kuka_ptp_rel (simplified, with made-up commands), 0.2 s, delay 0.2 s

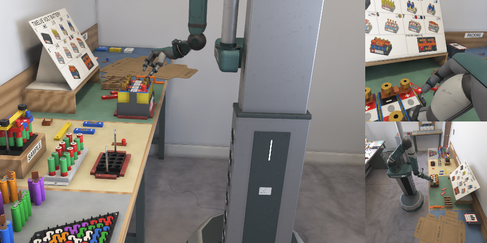R joints -74 41 140 -59 45, 154 468 975, -29 56 -78, 76 63 17, 18, tips 15 24 124, 15 69 125, 6 44 74. Torso joints 749. Base. Camera -1536 362 1431, 93 -2 -37, -1 -100 4

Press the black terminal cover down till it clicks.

PTP_REL {A1 -0.71, A2 -2.05, A3 -0.32, A4 2.98, A5 -11.86}
